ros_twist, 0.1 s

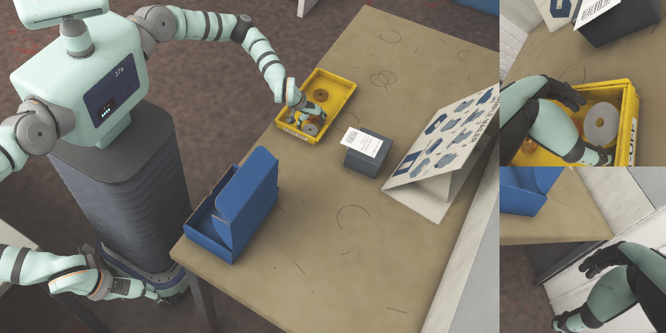R 430 -372 1042, 7 3 -100, 88 48 7, 62, tips 13 2 105, 18 76 106, 4 77 105. L 504 391 935, -1 0 -100, -71 -70 0, 62, tips 13 -2 105, 17 -77 105, 3 -77 105. Base. Camera 816 -519 2063, -29 48 -83, 85 52 0

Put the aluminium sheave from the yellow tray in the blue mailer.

right_twist: {linear: {x: 0.000, y: 0.000, z: 0.000}, angular: {x: 0.00, y: 0.00, z: 0.00}}
right_gripper: {position: 0.062}
right_thumb: {thumb_x: 0.000, thumb_y: 0.000, thumb_z: 0.000}
right_index: {index_x: 0.000, index_y: 0.000, index_z: 0.000}
right_middle: {middle_x: 0.000, middle_y: 0.000, middle_z: 0.000}
left_twist: {linear: {x: 0.003, y: 0.001, z: -0.052}, angular: {x: 0.00, y: 0.00, z: 0.00}}
left_gripper: {position: 0.063}
left_thumb: {thumb_x: 0.000, thumb_y: 0.000, thumb_z: 0.000}
left_index: {index_x: 0.000, index_y: 0.000, index_z: 0.000}
left_middle: {middle_x: 0.000, middle_y: 0.000, middle_z: 0.000}
cmd_vel: {linear: {x: 0.000, y: 0.000}, angular: {z: 0.00}}
